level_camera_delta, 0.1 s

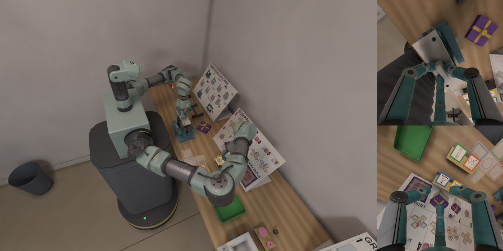R 261 787 467, 0 100 0, -39 0 92, 44, tips 0 -30 146, 26 15 147, -26 15 147. L -3 828 825, -1 100 0, 92 1 38, 17, tips 0 16 147, 15 -8 147, -15 -8 147. Base. Camera 1008, 3 75 66, 100 -4 0

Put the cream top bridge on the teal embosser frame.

R500500500500500500501t500501500i500500500m500500500 L501510501497500505485t500480489i497514496m503514496 B500500500
